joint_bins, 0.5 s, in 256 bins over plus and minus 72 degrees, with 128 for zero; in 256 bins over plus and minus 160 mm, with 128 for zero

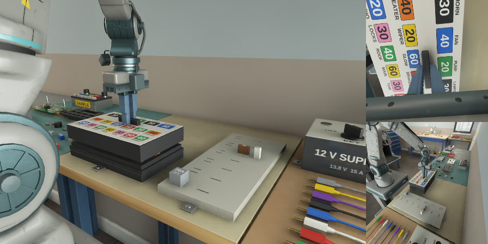R joints 0 13 28 120 -8 49 123, 420 171 100, -1 0 -100, 100 0 -1, 11. Torso joints 475. Base. Camera -12 -294 275, 79 54 -29, 57 -82 0

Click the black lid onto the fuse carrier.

128 129 128 129 127 126 129 0 128 128 128 128
